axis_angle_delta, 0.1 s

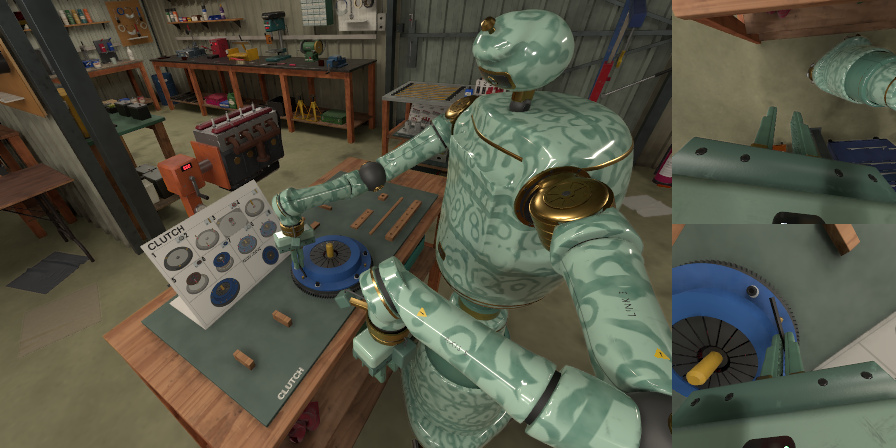R 558 -60 88, 0 10 -100, 90 44 4, 5. L 347 349 208, 0 0 -100, -79 -62 0, 21. Base. Camera 399 642 750, 4 -80 -59, -100 0 -7

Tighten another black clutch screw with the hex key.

right position: 0.6 0.2 -0.1; rotation: 0.00 0.00 -1.00 10.0; gripper: 0.0
left position: 0.0 0.0 0.0
base: 0.0 0.0 0.0
